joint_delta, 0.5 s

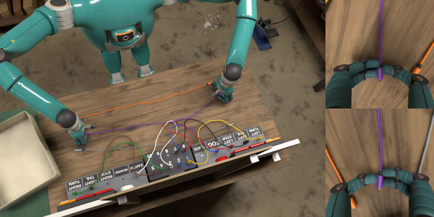R joints 126 75 -122 101 -73 59 -129, 505 -302 -3, 0 -1 -100, 99 -16 0, 6, tips 0 -12 127, 12 11 128, -12 12 128. L joints 124 80 -122 97 -71 61 -129, 509 360 1, 0 0 -100, -94 -35 1, 5, tips 0 12 128, 12 -8 129, -12 -11 130. Torso joints 419. Base. Camera 884 -59 1110, -33 12 -94, 30 95 1

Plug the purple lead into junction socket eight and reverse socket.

R523526517508515525492494t500518489i500485494m500485493 L524534525509523525481495t500480487i500515491m500517490 B500500500
